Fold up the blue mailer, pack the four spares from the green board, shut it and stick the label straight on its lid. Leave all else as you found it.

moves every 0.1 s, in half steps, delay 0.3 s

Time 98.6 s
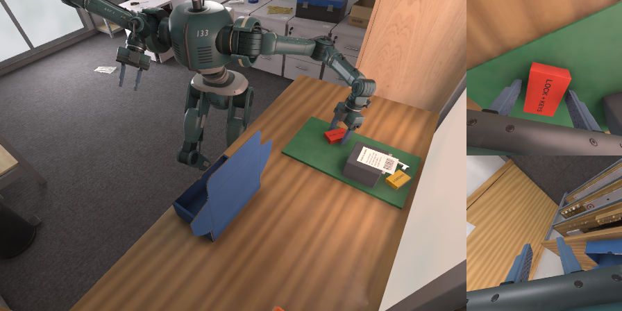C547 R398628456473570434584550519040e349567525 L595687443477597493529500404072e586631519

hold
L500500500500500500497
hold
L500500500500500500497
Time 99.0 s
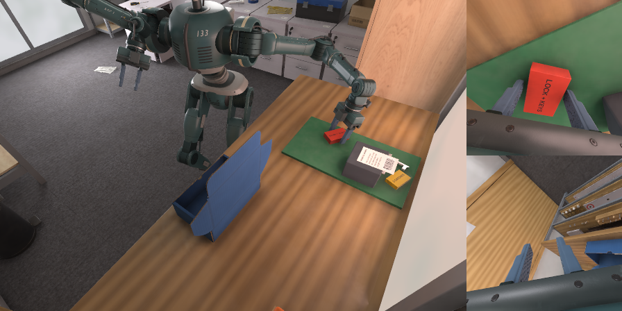C547 R398628456473570434584550519040e349567525 L595687443477597493529500404067e586631519

hold
L500500500500500500497
hold
L500500500500500500497
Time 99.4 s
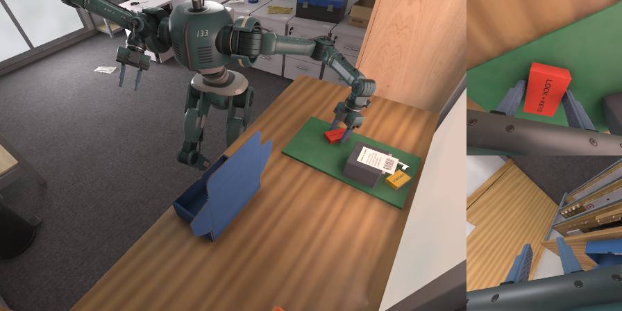C547 R398628456473570434584550519040e349567525 L595687443477597493529500404061e586631519

hold
L500500500500500500497
hold
L500500500500500500497
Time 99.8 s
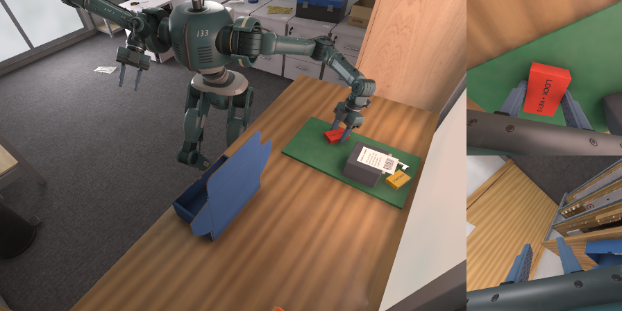C547 R398628456473570434584550519040e349567525 L595687443477597493529500404055e586631519

hold
L500500500500500500497
L500500500500500500497
hold
L500500500500500500497
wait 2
L497464499500498500500
L489432498502494499500
L461430492503482498500
L432450485506466498500e502494499
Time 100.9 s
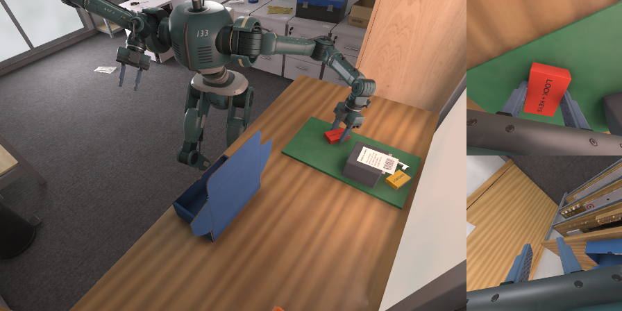C547 R398628456473570434584550519040e349567525 L595687443477597493529500404051e586631519

L410466480508454497500e502500492
L396474478507446496500e503498483
L391478476507444496500e506492470
L389480478507442496500e509488456
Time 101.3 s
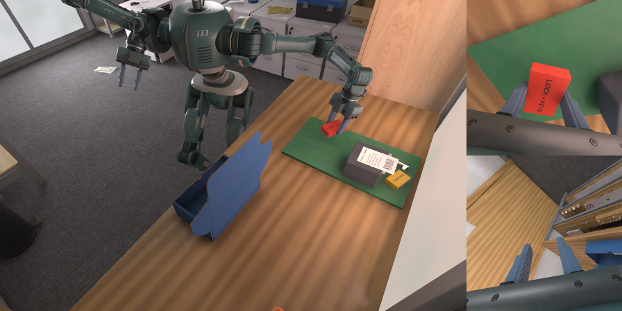C547 R398628456473570434584550519040e349567525 L587674442480598492542502409051e587628520

L391480476505442497500e509486441
L391478476503442498500e508482430
L391478476502442499500e504476416
L391478476502440499500e497474398
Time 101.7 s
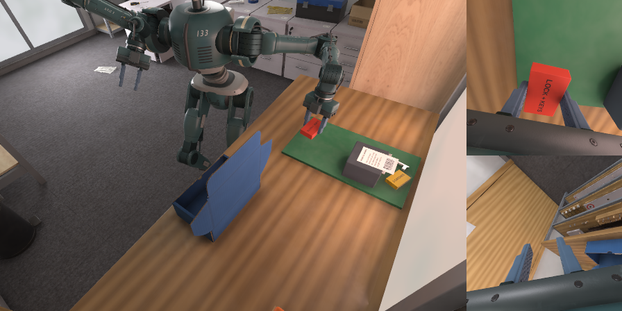C547 R398628456473570434584550519040e349567525 L564669437488599491574503433051e588627514

L391478474502440499500
L394480470499442498500
L398484462499446498500
L402488450497448499500
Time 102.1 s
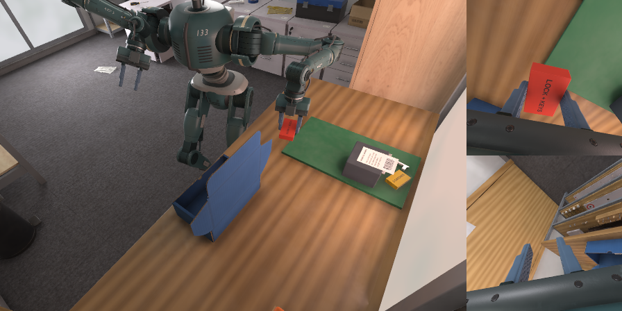C547 R398628456473570434584550519040e349567524 L541665431496599489595501470051e589622496

L408494434497452499500
L414498420497458499500
L420500409496462501500
L425502398494462499500
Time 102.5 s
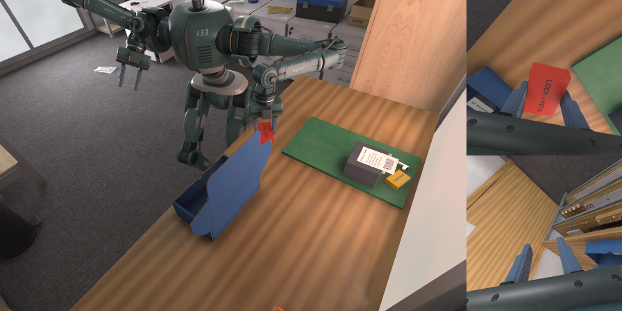C547 R398628456473570434584550519040e349567524 L521662424503599488600498505051e581612468

L428504394494464499500e402478421
L426504393494466499500
L428504392493466500500
L429506393493464500500
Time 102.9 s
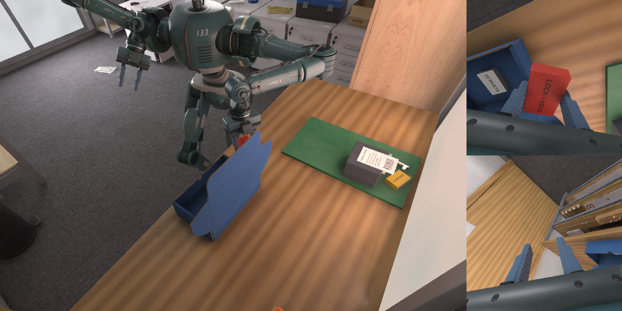C547 R398628456473570434584550519040e349567524 L501662404510599487592496539051e563606445

L430506395493464500500
L431506399492468498500e374506469
L441516412492472498500e375512478
L454532427493476500500
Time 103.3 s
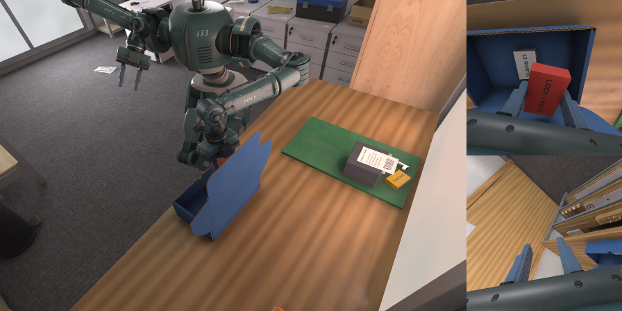C547 R398628456473570434584550519040e349567525 L486664381515598487578497562051e539604431

L475556454496486501500
L492576477497494499500
L502582492
L503578498
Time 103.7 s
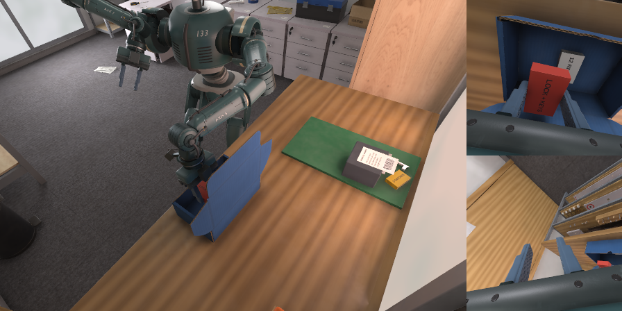C547 R398628456473570434584550519040e349567525 L472668363519597486563499577051e513608426

L502560499
L502538499498500501509
L502516499
hold
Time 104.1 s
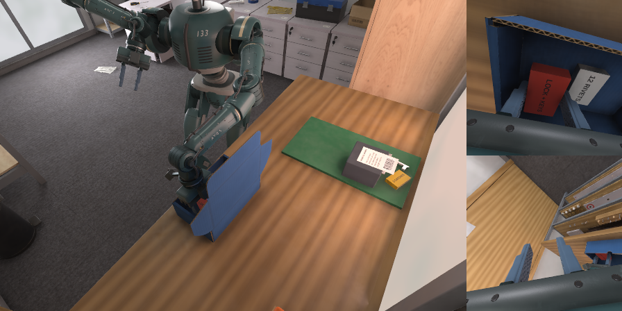C547 R398628456473570434584550519040e349567525 L471684360519597486561500579051e507617426

hold
hold
hold
L500458500e509472499
